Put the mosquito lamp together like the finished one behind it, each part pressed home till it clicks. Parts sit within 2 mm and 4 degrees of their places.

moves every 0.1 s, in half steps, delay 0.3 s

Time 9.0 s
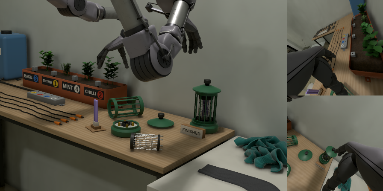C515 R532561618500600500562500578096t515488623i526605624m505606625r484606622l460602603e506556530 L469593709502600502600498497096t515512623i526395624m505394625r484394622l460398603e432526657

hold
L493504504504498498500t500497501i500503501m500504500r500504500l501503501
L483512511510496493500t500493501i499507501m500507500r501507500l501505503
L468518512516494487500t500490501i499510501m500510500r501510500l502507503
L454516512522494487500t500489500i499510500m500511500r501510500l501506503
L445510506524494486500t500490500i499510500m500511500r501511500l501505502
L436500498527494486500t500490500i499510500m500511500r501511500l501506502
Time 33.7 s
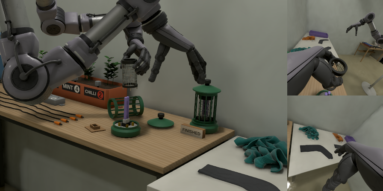C515 R521561507500600500599500512096t515488623i526605624m505606625r484606622l460602603e441556463 L488580635456562436419504559047t515484624i523423625m505421626r487424622l467427610e413543661

hold
hold
L498504501504494496500
L497510499507490492500
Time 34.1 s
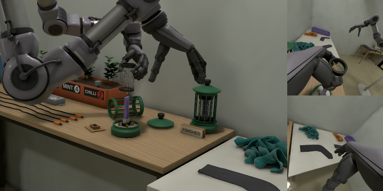C515 R521561507500600500599500512096t515488623i526605624m505606625r484606622l460602603e441556463 L487584638454557432418500557047t515484624i523423625m505421626r487424622l467427610e415543660

L495522498506494495500
L499538498
L502556499
L502566499
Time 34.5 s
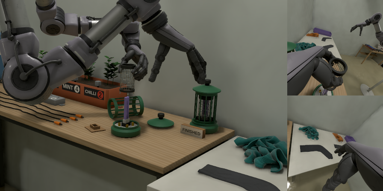C515 R521561507500600500599500512096t515488623i526605624m505606625r484606622l460602603e441556463 L487585638458560432416501554047t515484624i523423625m505421626r487424622l467427610e412543661

L500570500
L500570500
L500558500
L500542500
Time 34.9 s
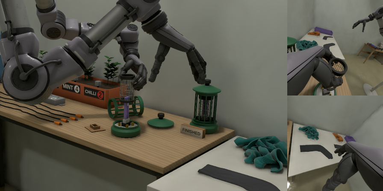C515 R521561507500600500599500512096t515488623i526605624m505606625r484606622l460602603e441556463 L487597638459561433415501553047t515484624i523423625m505421626r487424622l467427610e415546656

L501528502
L500518500
hold
hold
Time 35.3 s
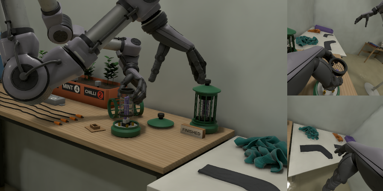C515 R521561507500600500599500512096t515488623i526605624m505606625r484606622l460602603e441556463 L487609638459561432415501553047t515484624i523423625m505421626r487424622l467427610e422549650

hold
hold
L500504500
L500508500
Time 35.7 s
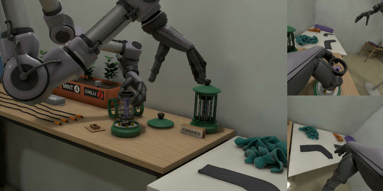C515 R521561507500600500599500512096t515488623i526605624m505606625r484606622l460602603e441556463 L487612638459562433415501553047t515484624i523423625m505421626r487424622l467427610e424549649

L500510500
L501510502
L501510502
L500510500t501472493m500511497
L499510498
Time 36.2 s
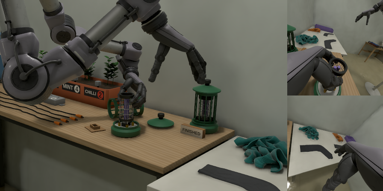C515 R521561507500600500599500512096t515488623i526605624m505606625r484606622l460602603e441556463 L486613638459562433415501553047t515484624i523423625m505421626r487424622l467427610e425549649

L500510500
L500510500
L500512500
L498514501
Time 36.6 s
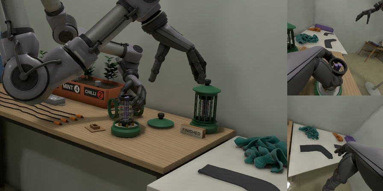C515 R521561507500600500599500512096t515488623i526605624m505606625r484606622l460602603e441556463 L486616638459562433415501553047t514484624i523423625m505421626r487424622l467427610e427549648

L497498499
hold
hold
hold
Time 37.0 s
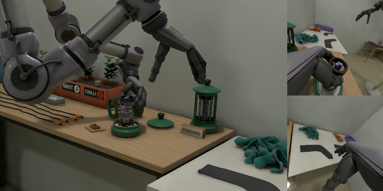C515 R521561507500600500599500512096t515488623i526605624m505606625r484606622l460602603e441556463 L487617638459561433415502553046t517484624i523423625m505421625r487425622l467427610e429549647

hold
hold
Lt500483497i500509499m500506499r500503500
Lt500497500i500502500m500501500r500501500
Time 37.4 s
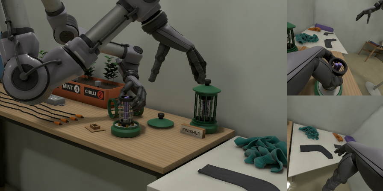C515 R521561507500600500599500512096t515488623i526605624m505606625r484606622l460602603e441556463 L487616638459562433415501553047t515484624i523423625m505421625r487425622l467427610e427549648

Lt500501500i500499500m500499500r500499500l500499500
hold
L500502500i500499500m500499500r500498500l500498500
Lt500501500i500499500m500499500
L500500500t500504500i500496500m500496500r500495500l499496500
Lt500508500i501492500m500493500r499491500l498490500
Lt500506500i501494500r499493500
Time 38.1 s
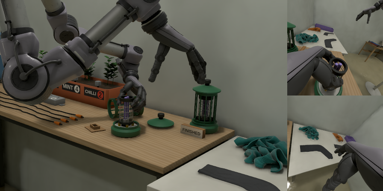C515 R521561507500600500599500512096t515488623i526605624m505606625r484606622l460602603e441556463 L487616638459562433415501553051t515486624i523421625m505419625r487423622l466426610e427549648

Lt500503500i500498500m500498500l499493500
L501494502t500501500i500499500m500499500r500498500l499496500
L502480504t500504500i500496500m500496500r500495500
L504468507504498498500i500495500r499494500l499496499
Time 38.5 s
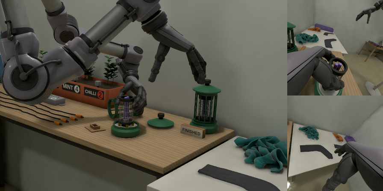C515 R521561507500600500599500512096t515488623i526605624m505606625r484606622l460602603e441556463 L487616638459562433415501553064t515493624i524414625m505413625r486415622l464416610e427549648

L504456507513498494500
L501452506521498489500
L498458501526498485500t500501500
L498464496528498484500t500497500i500503500m500503500r500503500l501503501
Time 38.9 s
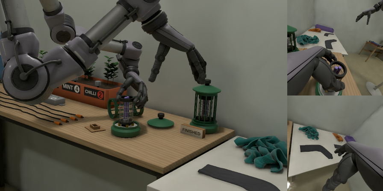C515 R521561507500600500599500512096t515488623i526605624m505606625r484606622l460602603e441556463 L487611639460564434415501552071t515496624i524410625m505409625r485410622l463411609e424549649

L497468495528498484500t500493500i499506500m500506500r501506500l501506501
L497470495527498482500t500490500i499509500m500509500r501509500l502509500
L497472495529498481500t500489500i499510500m500511500r501510500l502510500
L496472493529496483500t500489500i499511500m500511500r501511500l502509499
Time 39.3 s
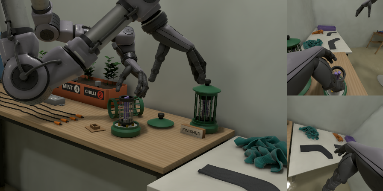C515 R521561507500600500599500512096t515488623i526605624m505606625r484606622l460602603e441556463 L487603640469580449414499551070t515495624i524411625m505410625r485410622l463412609e409548655

L495472491529496483500t500499500i500501500m500501500r501506500l501503500
L494480492529498483500t501491499i500505499m500502499r501506500l501504500
L493498490528498484500t500501500i500503500m500503500r500501500
L495514489528498484500t500497500i500505500m500505500r500503500
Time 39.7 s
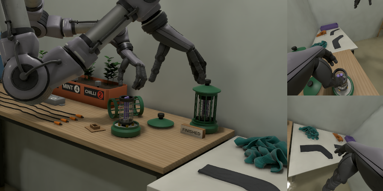C515 R521561507500600500599500512096t515488623i526605624m505606625r484606622l460602603e441556463 L487597639481593468413500549044t515483624i523423626m505423625r487423622l466424609e397545658

L495522489526498485500t499499500m500504500
L496524493521498487500t500490498i500504499m500501499
L496522497516500492500t500501500i500501500m500501500
L496516497511500495500t500498500i500502500
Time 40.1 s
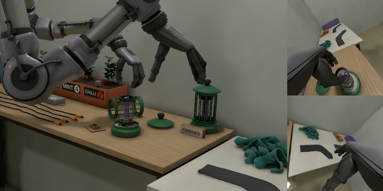C515 R521561507500600500599500512096t515488623i526605624m505606625r484606622l460602603e441556463 L486597638494599488412500548039t515481624i523427625m505426625r487427622l466427610e389547653

L499506498505500497500t500503501i500499501
L500502500i500499500
hold
Lt500501500
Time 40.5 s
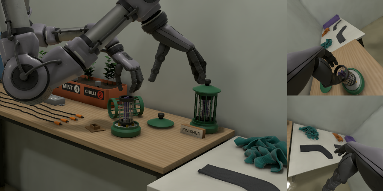C515 R521561507500600500599500512096t515488623i526605624m505606625r484606622l460602603e441556463 L486601637500600499412501547034t515477624i523429625m505427625r487428622l466427610e385552644

L500504500
L500516500502500499500
L502524499
L502522499
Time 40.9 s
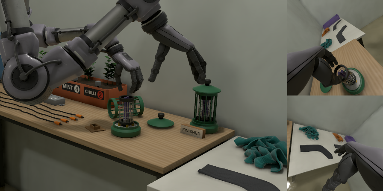C515 R521561507500600500599500512096t515488623i526605624m505606625r484606622l460602603e441556463 L486602637500600499412500547036t515478624i523428625m505427625r487428622l466427610e385552643

L500518500501500502500
L496514500
L493518499
L489522501500500504500
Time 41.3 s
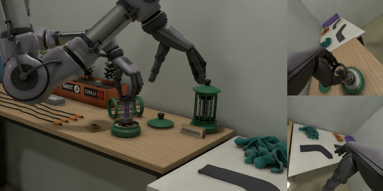C515 R521561507500600500599500512096t515488623i526605624m505606625r484606622l460602603e441556463 L486606637500600500412500547036t515479624i523428625m505427625r487428622l466427610e386554640

L487528500m500500501
L484534499t500497500r500502500l500502500
L481536498501500506500t501490499i500503500m500502500r500504500l501504500
L481536498t502482497i500506500m500503500
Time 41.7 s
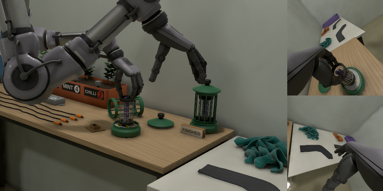C515 R521561507500600500599500512096t515488623i526605624m505606625r484606622l460602603e441556463 L487607637501600500412501547036t515479624i523428625m505428625r487428622l466427610e386554639

L484532499t502479495i499508499
L488524499t502480496i499507500
L493514499502500504500t502482496i500506500
L496508500t501489498i500503500m500501500r500498500l500498500
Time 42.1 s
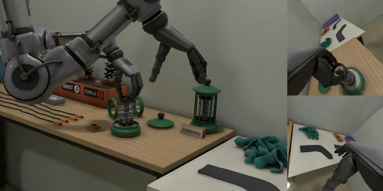C515 R521562508500600500599500512096t515488623i526605624m505606625r484606622l460602603e441556463 L486607637501600499412501547036t514480624i523429624m505428624r487431622l467430610e385554639

L500502500t501499499i500499500m500496500r499494500l499495500
L500492500t501504500i500497500m500494501r499493500l499494500
L499488498503500501500t501505500l499495500
L500492500t500504501
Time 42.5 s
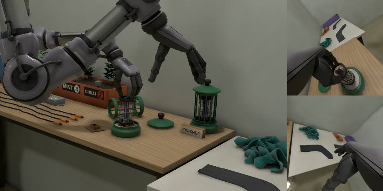C515 R521562507500600500599500512096t515488623i526605624m505606625r484606622l460602603e441556463 L486607638501600499412501547034t514478624i523427625m505430624r487430622l467430610e385554640

hold
hold
hold
L500484500t500502499i500498500m500497500r500498500l500498500
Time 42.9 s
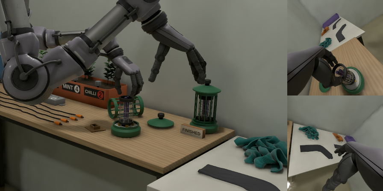C515 R521561507500600500599500512096t515488623i526605624m505606625r484606622l460602603e441556463 L486605638500600500412500547042t515482625i523425625m505425625r487424622l466424610e386554641

L503468505502502499500t500505499i501494500m500494500r500495500l499495500
L508464534510512497500t500509500i501491500m500491500r499491500l498492500
L515472562515520495500t500511500i501490500m500490500r499490500l498490500
L521488577517524494500t500511500i501490500m500489500r499489500
L518506576519528493500t500511500i501489500m500489500r499489500l499494498
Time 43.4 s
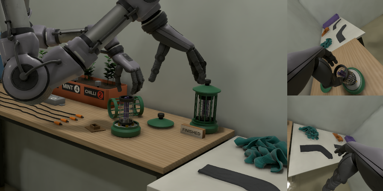C515 R521561507500600500599500512096t515488623i526605624m505606625r484606622l460602603e441556463 L486601638500600501412500548046t515484624i523422625m505422625r486422622l465422610e386553643

L512516572519528493500t500511500i501489500m500489500r499489500l498491497
L507518571521528492500t500512500i501489500m500489500r499489500l498489495
L499520570521528492500t500511499i501490500m500489500r499490500l498491496
L487522567521528492500t501508499i501493499m500492500r499492500l498492496
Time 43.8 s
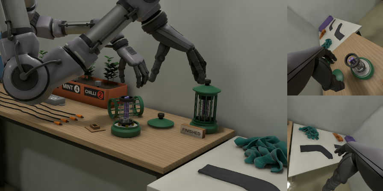C515 R521561507500600500599500512096t515488623i526605624m505606625r484606622l460602603e441556463 L490599654506599513422497563073t515497624i525409625m505409625r485409622l463412609e390545656

L470524565521528492500l498493496
L455526558520528495500
L450532552518526495500t500501500l499496498
L456534542515520495500
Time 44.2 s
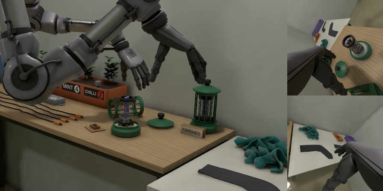C515 R521561507500600500599500512096t515488623i526605624m505606625r484606622l460602603e441556463 L491603670517595526437490577096t515511623i526396625m505395626r484395622l462404606e391539663

L471536531511516495500
L485532519507510496500
L496520509504504500500
hold
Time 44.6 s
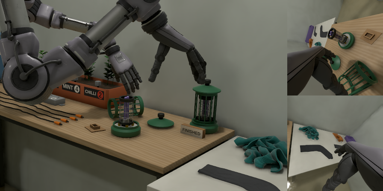C515 R521561507500600500599500512096t515488623i526605624m505606625r484606622l460602603e441556463 L481609681527590534452482586096t515513623i526394624m505394626r484394622l461399604e386531669

L500500500500500500500
hold
hold
L496518502
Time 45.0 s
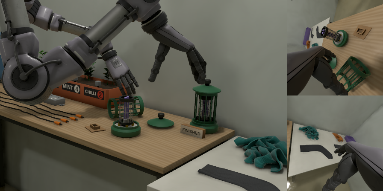C515 R521561507500600500599500512096t515488623i526605624m505606625r484606622l460602603e441556463 L479614684529589536456479587096t515513623i526394624m505394626r484394622l460398603e386533668

L494536505
L492550506501500502500
L491558509
L491560509
